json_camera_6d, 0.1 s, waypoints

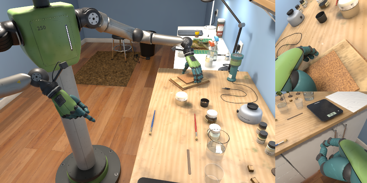R -214 84 798, 50 44 75, 47 59 -66, 0, tips 33 78 94, 29 110 121, 5 41 64, -10 38 59, -22 37 54. L 329 -89 1230, -3 87 49, -38 -47 80, 96, tips 15 22 117, 21 -116 118, 4 -117 119, -13 -118 116, -28 -113 96. Camera 635, -5 -84 -54
{"right": {"position": [-0.214, 0.084, 0.798], "rotation": [0.727, -0.682, -0.084, 0.474, 0.586, -0.658], "gripper": 0.000, "thumb": [0.033, 0.078, 0.094], "index": [0.029, 0.110, 0.121], "middle": [0.005, 0.041, 0.064], "ring": [-0.010, 0.038, 0.059], "little": [-0.022, 0.037, 0.054]}, "left": {"position": [0.329, -0.089, 1.230], "rotation": [-0.925, 0.163, -0.342, -0.378, -0.465, 0.800], "gripper": 0.096, "thumb": [0.015, 0.022, 0.117], "index": [0.021, -0.116, 0.118], "middle": [0.004, -0.117, 0.119], "ring": [-0.013, -0.118, 0.116], "little": [-0.028, -0.113, 0.096]}}

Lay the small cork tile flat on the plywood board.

{"right": {"position": [-0.214, 0.084, 0.798], "rotation": [0.727, -0.682, -0.084, 0.474, 0.586, -0.658], "gripper": 0.000, "thumb": [0.033, 0.078, 0.095], "index": [0.028, 0.110, 0.121], "middle": [0.005, 0.040, 0.065], "ring": [-0.010, 0.038, 0.059], "little": [-0.022, 0.038, 0.055]}, "left": {"position": [0.316, -0.139, 1.197], "rotation": [-0.922, 0.167, -0.350, -0.387, -0.465, 0.796], "gripper": 0.096, "thumb": [0.015, 0.023, 0.117], "index": [0.021, -0.116, 0.117], "middle": [0.004, -0.118, 0.118], "ring": [-0.012, -0.117, 0.115], "little": [-0.029, -0.115, 0.095]}}
